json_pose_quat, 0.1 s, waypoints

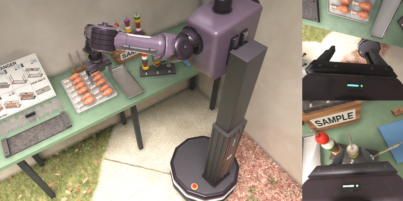R 523 -11 129, 67 -22 -71, -31 -95 0, 53. L 452 430 293, 0 0 -100, 0 -100 0, 110. Base. Camera -533 803 1245, 54 -37 -76, -63 -77 -7
{"right": {"position": [0.523, -0.011, 0.129], "rotation": [0.059, 0.913, -0.146, 0.376], "gripper": 0.053}, "left": {"position": [0.452, 0.430, 0.293], "rotation": [0.001, 1.000, 0.000, -0.001], "gripper": 0.110}, "base": [0.000, 0.000, 0.000]}

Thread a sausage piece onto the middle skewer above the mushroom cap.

{"right": {"position": [0.471, -0.015, 0.136], "rotation": [0.058, 0.913, -0.149, 0.376], "gripper": 0.040}, "left": {"position": [0.452, 0.431, 0.292], "rotation": [0.000, 1.000, 0.000, -0.001]}}
